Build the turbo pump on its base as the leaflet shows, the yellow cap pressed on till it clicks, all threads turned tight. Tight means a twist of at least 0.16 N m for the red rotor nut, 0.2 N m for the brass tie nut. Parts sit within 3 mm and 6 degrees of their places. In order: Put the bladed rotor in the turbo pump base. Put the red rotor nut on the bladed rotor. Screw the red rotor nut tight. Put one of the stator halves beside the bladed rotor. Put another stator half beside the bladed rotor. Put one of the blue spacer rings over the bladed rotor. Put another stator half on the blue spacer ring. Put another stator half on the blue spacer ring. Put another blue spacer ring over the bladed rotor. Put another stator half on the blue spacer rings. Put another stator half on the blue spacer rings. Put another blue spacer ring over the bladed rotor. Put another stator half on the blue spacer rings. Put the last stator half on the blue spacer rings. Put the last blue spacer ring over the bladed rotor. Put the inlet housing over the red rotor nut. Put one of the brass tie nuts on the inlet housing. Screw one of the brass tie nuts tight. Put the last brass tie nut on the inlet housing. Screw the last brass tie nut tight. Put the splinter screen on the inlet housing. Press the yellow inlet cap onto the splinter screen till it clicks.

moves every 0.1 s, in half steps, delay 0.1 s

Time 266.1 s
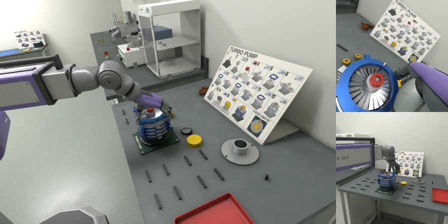C533 R477597391496600504595502530093t515493623i522605618m503607622r488598620l472596601e428546374

R497514500
R500516500
R500510500
hold
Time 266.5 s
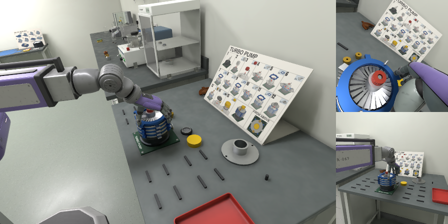C533 R477599391496600504595503530093t515493623i522605618m503607622r488598620l472596601e428548374

R499500498
hold
hold
R499500498500500500500t501525501i496482504m503490501
R500502500t499500500i499500500m500499500
